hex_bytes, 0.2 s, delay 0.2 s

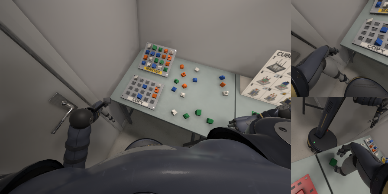R 479 598 108, 0 100 0, -97 0 -23, 39, tips 15 20 124, 24 73 125, 7 74 125, -10 40 66, -21 39 60. L -204 561 209, 33 94 1, 52 -17 -84, 96, tips 15 12 123, 21 -106 124, 4 -106 125, -13 -107 122, -28 -104 102. Base. Camera 653, 0 88 48, 100 0 0

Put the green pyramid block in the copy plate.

7F380789480080080099F800800800800800800800800800800800800800800800800800800800800800000800800800800800800800800800800800800800800800800800800
